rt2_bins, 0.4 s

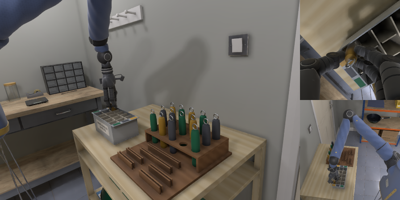R 639 -228 134, 5 4 -100, -77 -63 -7, 16, tips 0 -20 176, 15 18 178, -15 19 178. Base. Camera 67 -1084 432, 68 67 -28, 68 -73 -10

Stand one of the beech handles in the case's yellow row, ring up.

0 128 128 128 128 128 128 210 128 123 129 128 134 128 128 134 129 128 128 128
